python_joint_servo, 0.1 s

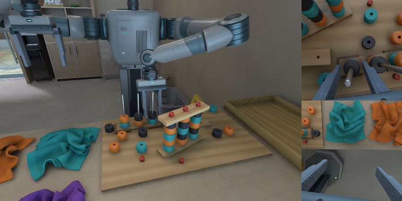R joints 104 68 -77 126 -70 107 -118, 434 -358 312, 0 0 -100, 0 -100 0, 128. L joints 96 22 -113 130 -113 78 -59, 476 67 72, 26 3 -97, 13 -99 0, 56. Torso joints 692. Base. Camera 1102 -14 495, -87 10 -48, 11 99 2
right.servo_j([1.823, 1.180, -1.349, 2.202, -1.214, 1.873, -2.054])
right.gripper.move(0.128)
left.servo_j([1.682, 0.378, -1.969, 2.275, -1.973, 1.356, -1.037])
left.gripper.move(0.056)
torso.move(0.692)
base.move(0.000, 0.000, 0.000)

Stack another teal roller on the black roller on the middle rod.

left.servo_j([1.713, 0.385, -1.945, 2.320, -1.932, 1.375, -1.016])
